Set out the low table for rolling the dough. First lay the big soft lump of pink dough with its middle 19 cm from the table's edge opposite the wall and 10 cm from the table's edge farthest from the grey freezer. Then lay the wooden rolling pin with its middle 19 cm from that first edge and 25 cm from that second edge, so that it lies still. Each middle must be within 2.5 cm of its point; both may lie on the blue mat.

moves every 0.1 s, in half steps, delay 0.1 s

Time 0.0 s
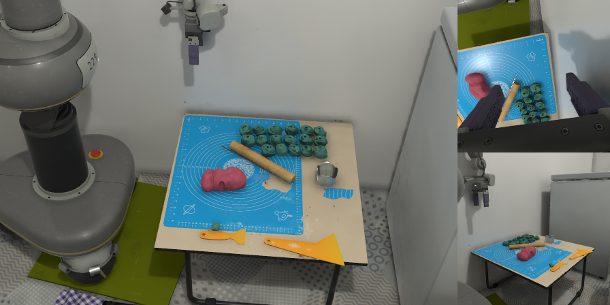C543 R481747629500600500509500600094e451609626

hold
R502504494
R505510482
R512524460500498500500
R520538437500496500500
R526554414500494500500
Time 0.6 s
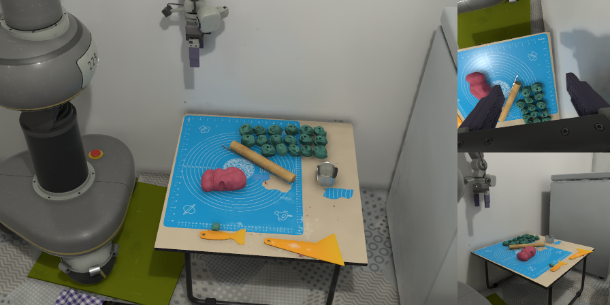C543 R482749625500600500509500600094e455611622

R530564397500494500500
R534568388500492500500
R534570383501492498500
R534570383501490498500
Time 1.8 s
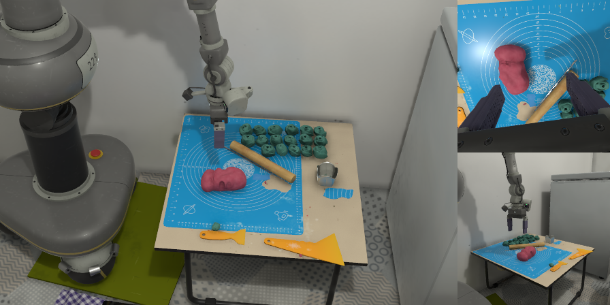C543 R499785569499600500493500600094e472648575

R517578442
R508568469
R503552488
R501532498
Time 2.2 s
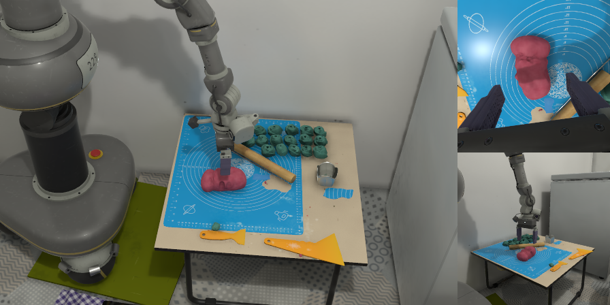C543 R502798559499600501492499600094e470662569

R502514501498500499500
R502504501
hold
hold
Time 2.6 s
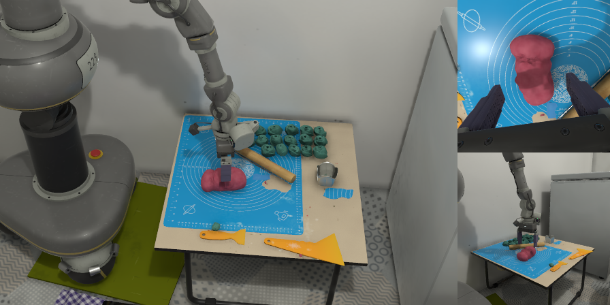C543 R502800559500600500492500600094e470664569

R500510500
R500522500
R500544500
R500560500
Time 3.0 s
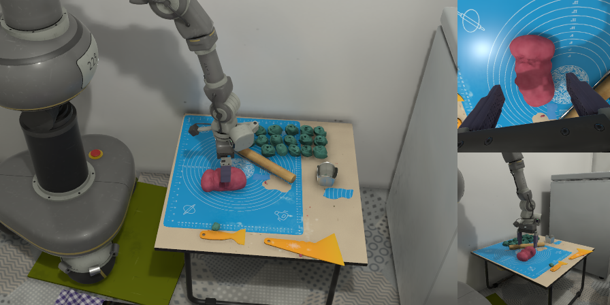C543 R502803559500600500492500600094e469668569

R499568502
R499564502
R500548500
R500532500
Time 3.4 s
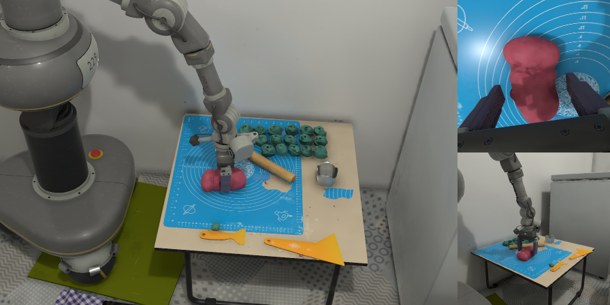C543 R502814559499600500492500600094e464681570

R500516500
hold
R500502500
R500500500500500500460
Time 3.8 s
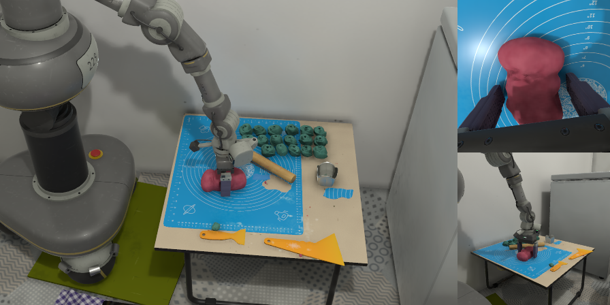C543 R502817559500600500492500600094e463684570

R500500500500500500460
R500498500500500500460
hold
hold
R500500500500500500473
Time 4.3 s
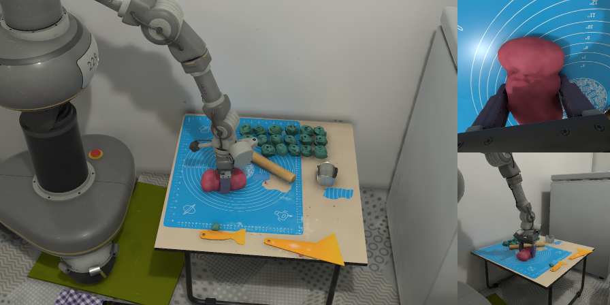C543 R502817559500600500492500600056e463684570

hold
hold
hold
hold
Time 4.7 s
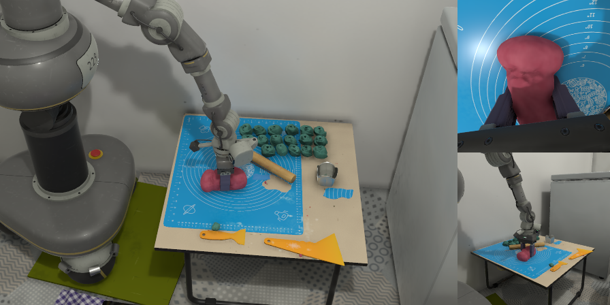C543 R502816559500600500492500600048e463684570

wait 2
R498492499
R497480498
R490462493
R478448486
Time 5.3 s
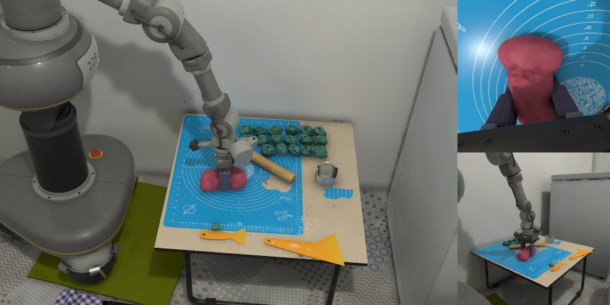C543 R502814559500600500492500600047e465680570

R455454470
R433468456
R421486450
R419494448
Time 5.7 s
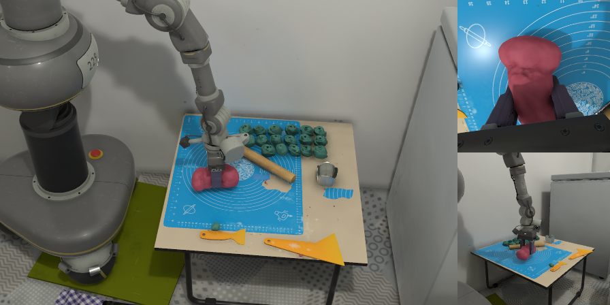C543 R492808553500600500492500600046e467669562

R429504455
R442512464
R465518477
R481518489
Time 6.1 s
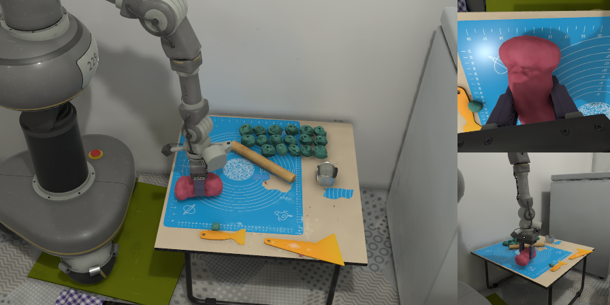C543 R482810546500600500492500600046e465669553

R495512497
hold
hold
hold
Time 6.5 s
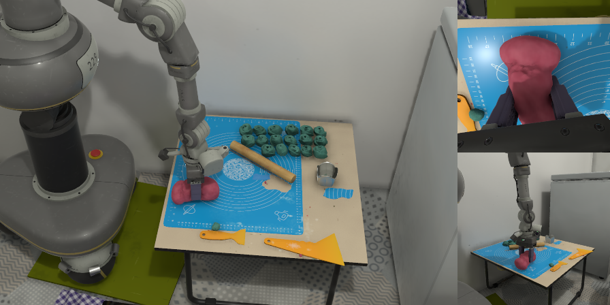C543 R481812546500600500492500600046e464671553

R500506500
R500514500
R500520500
R500518500500500500534
R500512500
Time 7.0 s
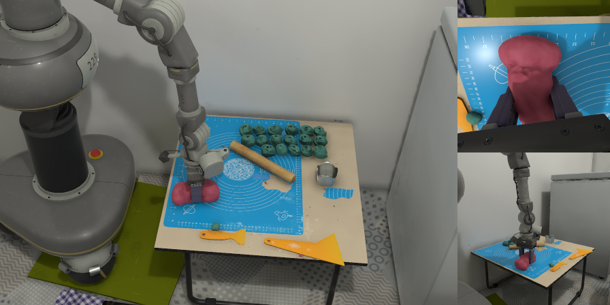C543 R481815546499600500492500600046e464674554

hold
hold
hold
hold
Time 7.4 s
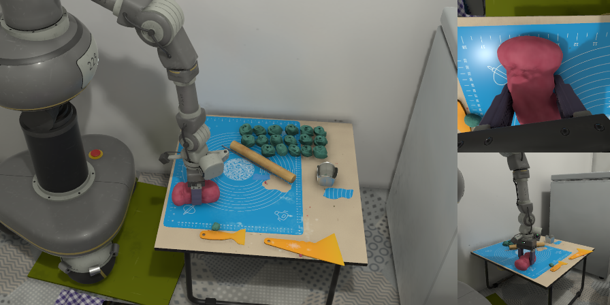C543 R481816546499600500492500600079e463675554

hold
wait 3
R500486500
R500470500
R502442501
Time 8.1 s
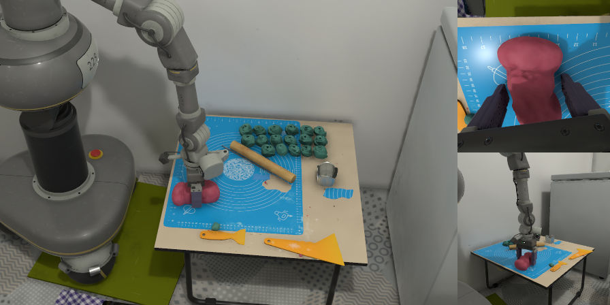C543 R481814546500600500492500600080e464673553

R506422506501502498494
R524412528502510497500
R544418553503518495483
R562444577503530492500
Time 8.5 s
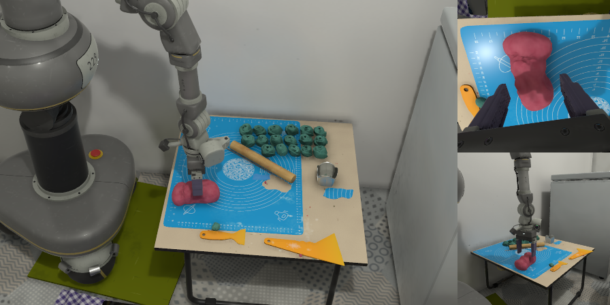C543 R485801549502600501497499600063e468659554

R569472587505538489490
R571492588506542487500
R570500583506542487493
R565502579504544486500
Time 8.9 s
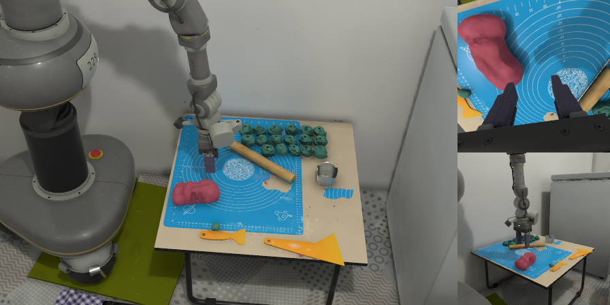C543 R496798564509600502519496598046e470657564

R564502577506544484497
R563502575506544484500
R565502575506544484500
R568506579504542486500
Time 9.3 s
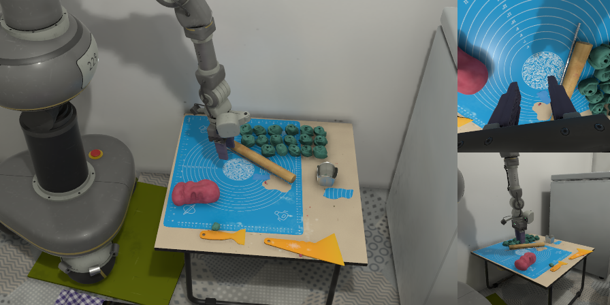C543 R507798576518598502544491590043e471660575

R568510579504542486500
R562522565505534489500
R552534549504528491500
R534538528503518492500
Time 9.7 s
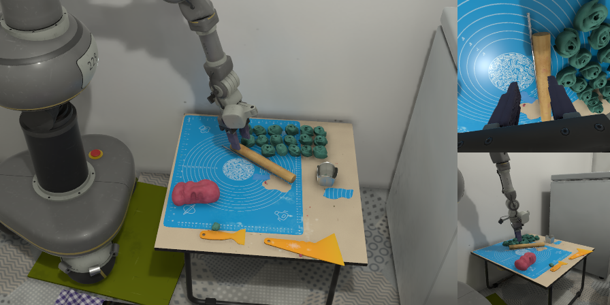C543 R519802589525597500562484576043e469667590

R522532514502510494500
R509520504
R504508498499502497500
hold
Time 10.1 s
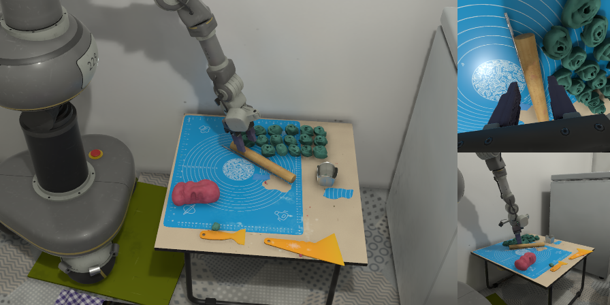C543 R521806590527596499565483574043e467674593

hold
R500500500
R500502500
R503512499
R506522499
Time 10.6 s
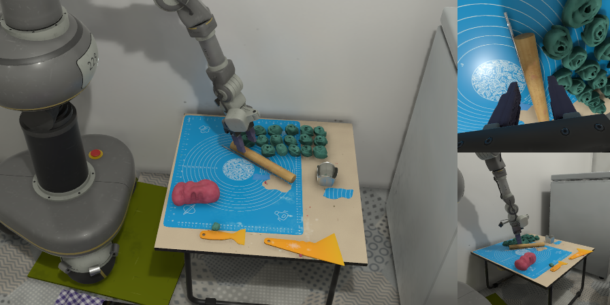C543 R521806590527596499565483574043e466674594

R511540498e472564517
R513550499
R512546501
R509534504
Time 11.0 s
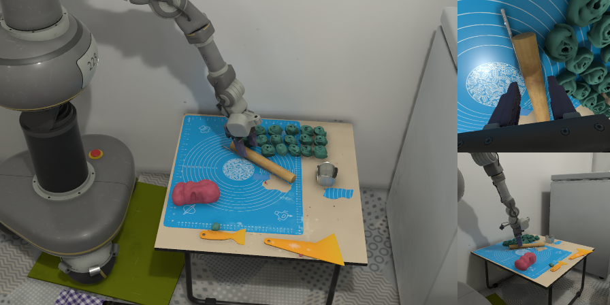C543 R523814589526596499565483574043e461686596

hold
R502508501
hold
R500500500500500500460
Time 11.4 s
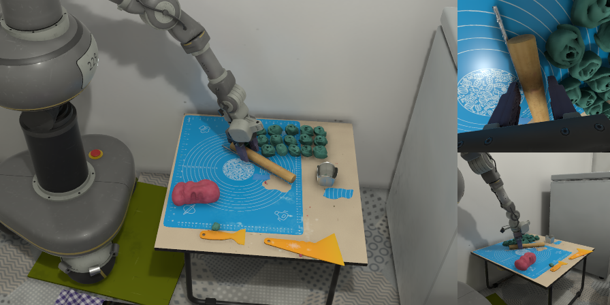C543 R523816590527596499565483574043e459690596

R500500500500500500460
R500500500500498500460
hold
hold
R500498500500500500470
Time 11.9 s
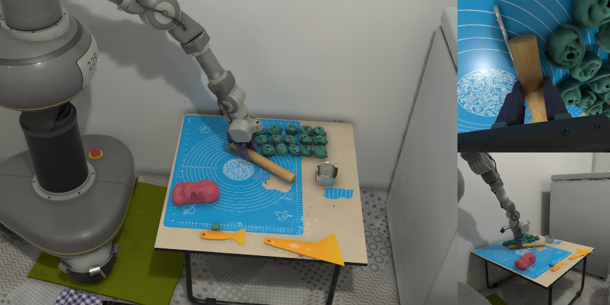C543 R523816590527596499564483575029e459691596

hold
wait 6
R501488498
R501474496
R497452483500504500500
